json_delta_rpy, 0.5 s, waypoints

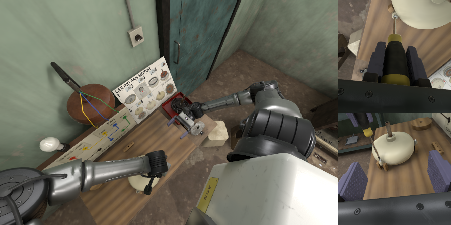R 277 -254 1002, 26 96 -9, 97 -26 0, 92. L 248 -56 1023, 0 0 -100, 100 1 0, 29. Base. Camera 193 -52 1675, 23 -37 -90, -85 -53 0

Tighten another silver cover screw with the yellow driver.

{"right": {"position": {"x": 0.0, "y": -0.2, "z": 0.1}, "rotation": {"roll": -0.1, "pitch": -0.2, "yaw": -0.5}}, "left": {"position": {"x": 1.7, "y": 1.1, "z": 2.0}, "rotation": {"roll": 0.1, "pitch": -0.1, "yaw": 63.9}, "grip": 0.00}, "base": {"forward": 0.2, "left": -0.2, "turn_left": 0.0}}
